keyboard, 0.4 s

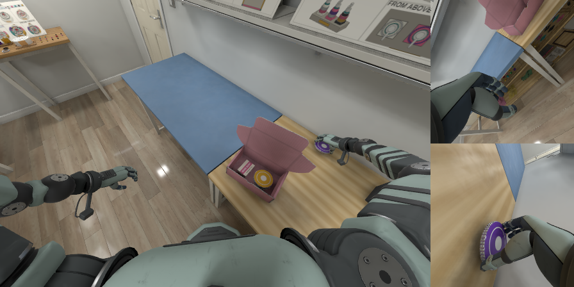R 585 644 426, 28 94 22, -52 -5 85, 76, tips 12 -4 105, 19 86 105, 3 83 105, -10 78 102. L -328 533 188, -1 100 8, -70 5 -72, 30, tips 13 -18 104, 18 -60 105, 4 -60 106, -11 -61 102. Base. Head -6 55. Camera 675, 0 82 57, 100 0 0

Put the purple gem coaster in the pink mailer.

R> a14 r37 s76 e3 j1 x15 L> s1
